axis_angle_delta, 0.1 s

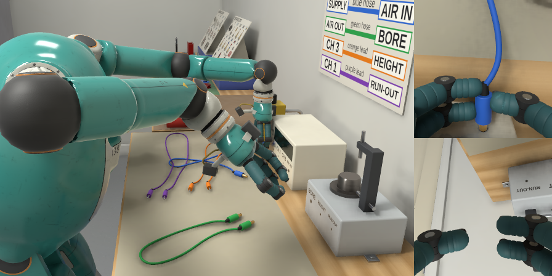R 469 -374 169, 71 -22 -67, 27 96 -3, 23, tips 0 -21 129, 12 19 130, -12 19 130. L 572 177 36, -2 -1 -100, 1 100 -1, 6, tips 0 14 129, 12 -8 130, -12 -12 130. Base. Camera 236 -1039 512, 13 93 -34, 99 -13 2

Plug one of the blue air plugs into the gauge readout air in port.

right position: 0.0 0.0 0.0; gripper: 2.3; thumb: 0.0 0.0 0.0; index: 0.0 0.0 0.0; middle: 0.0 0.0 0.0
left position: 0.4 0.0 0.0; rotation: -0.10 -0.98 -0.16 0.1; gripper: 0.0; thumb: 0.0 -1.7 -1.1; index: 0.0 1.5 -0.9; middle: 0.0 1.5 -0.8
base: 0.0 0.0 0.0
